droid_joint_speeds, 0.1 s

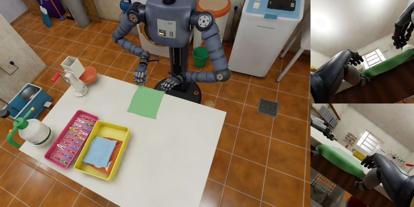R joints -3 47 -64 133 -69 -60 90, 380 -106 883, 73 15 -67, 66 12 75, 62, tips 15 8 124, 21 85 125, 4 85 125, -12 86 122, -27 88 109. L joints 36 35 -114 107 -93 -97 119, 391 63 883, 94 -29 -18, -19 1 -98, 57, tips 15 -11 125, 21 -83 125, 4 -83 125, -13 -83 122, -28 -85 109. Torso joints 700. Base. Camera 1043 398 1879, -45 -30 -84, -38 92 -12

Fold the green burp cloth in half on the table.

[-0.08, -0.05, -0.03, -0.33, -0.87, -0.04, 0.69, 0.36, 0.000, 0.000, 0.000, 0.000, 0.000, 0.000, 0.000, 0.000, 0.000, 0.000, 0.000, 0.000, 0.000, 0.000, 0.000, -0.04, -0.07, 0.05, -0.06, 0.04, -0.04, -0.05, 0.41, 0.000, 0.000, 0.000, 0.000, 0.000, 0.000, 0.000, 0.000, 0.000, 0.000, 0.000, 0.000, 0.000, 0.000, 0.000, 0.000, 0.000, 0.000, 0.00]
